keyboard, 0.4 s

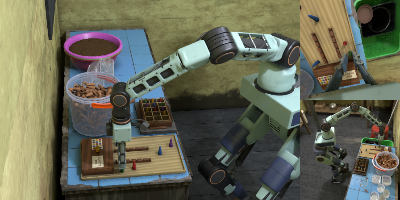R -71 1055 1222, 0 100 0, 14 0 -99, 20. Base. Camera 1109, 2 54 84, 100 -3 0

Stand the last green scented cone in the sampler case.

> x12
